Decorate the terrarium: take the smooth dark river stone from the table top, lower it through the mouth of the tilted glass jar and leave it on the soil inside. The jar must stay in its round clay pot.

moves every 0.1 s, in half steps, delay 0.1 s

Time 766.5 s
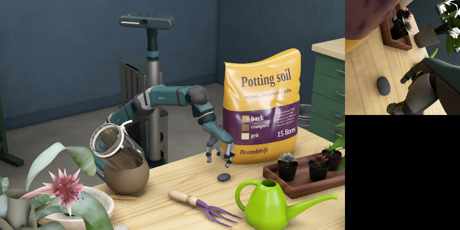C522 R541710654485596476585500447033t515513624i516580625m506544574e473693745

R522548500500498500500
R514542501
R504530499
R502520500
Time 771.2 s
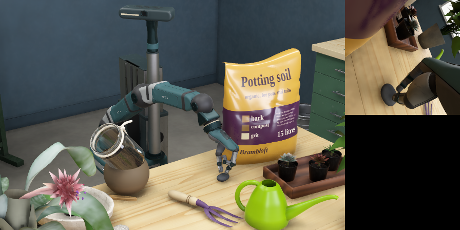C522 R545716654485596476585500448006t515531625i516561627m506544574e473683747

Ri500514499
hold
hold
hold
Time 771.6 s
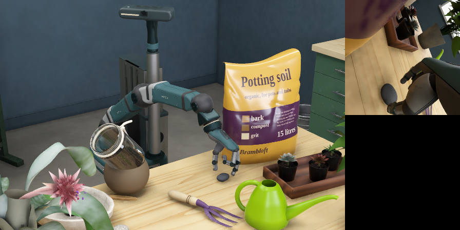C522 R545716654485596476585500448033t515514625i516580626m506544574e473683747

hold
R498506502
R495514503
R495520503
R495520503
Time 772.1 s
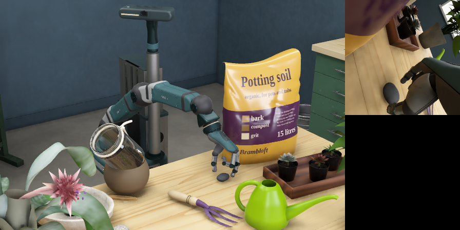C522 R545719654485596476585500448034t515513625i516581626m506544574e472682748

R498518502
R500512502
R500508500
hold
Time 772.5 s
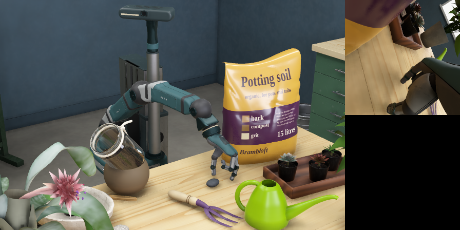C522 R545722654485596476585500448034t515513625i516581626m506544574e472681749

hold
hold
R500484500e503522495
R496468497
R485454485500502500500
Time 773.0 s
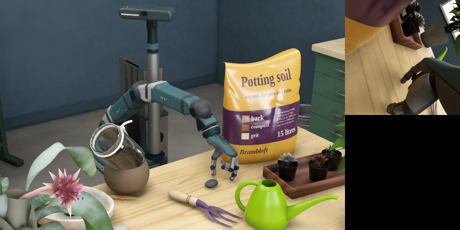C522 R544721654485596476585500448034t515513625i516581626m506544574e472682749

R471446474498504500500
R462468464498506502500
R459496459498506502500
R464522464498504502500
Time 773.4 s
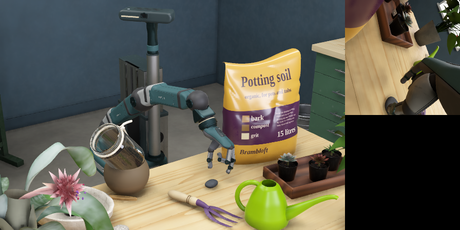C522 R540712650484596475584500446034t515513625i516581626m506544574e472687744

R473532474498502502500
R482534486
R491532492
R496524497
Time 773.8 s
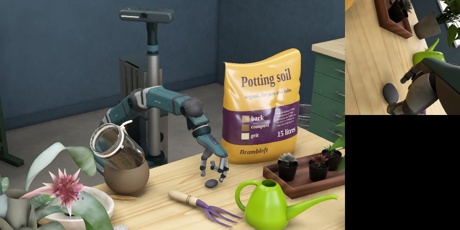C522 R534718644482595474583500444034t515513625i516581626m506544574e470687743

R498516498
R498508500
hold
hold
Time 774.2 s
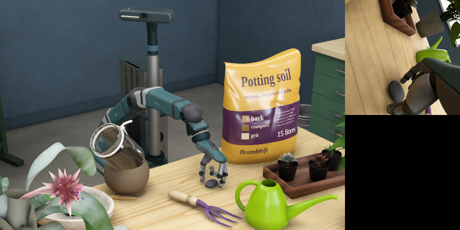C522 R534722644482595474583500444034t515513625i516581626m506544574e469686744

R500500500
Rt500507500i499495500
hold
Rt500506500i500495500
Rt500505500i500494500
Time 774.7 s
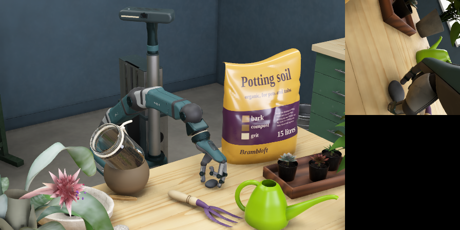C522 R534722644482595474583500444027t515518625i515577626m506544574e469686744

Rt500504500i500494500
Rt500504500i500494500
Rt500504500i500494500
Rt500505500i500496500
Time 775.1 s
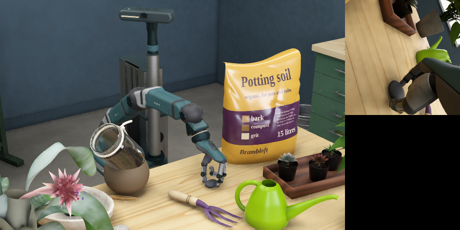C522 R534722644482595474583500444019t515523625i515571626m506544574e469686744

Rt500502499i500496499
Rt500506498i501492498m500500498
Rt501510497i502489497m500500497
Rt501511498m500500497
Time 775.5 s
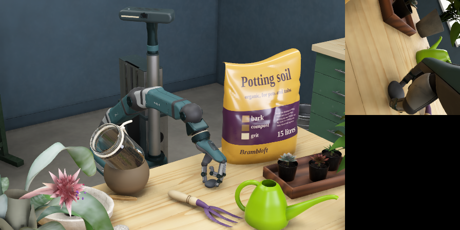C522 R534722644482595474583500444017t515524624i515569625m506544574e469686744

Rt501511498i501490498m500500497
Rm500500497
Rm500500497
Rm500500497
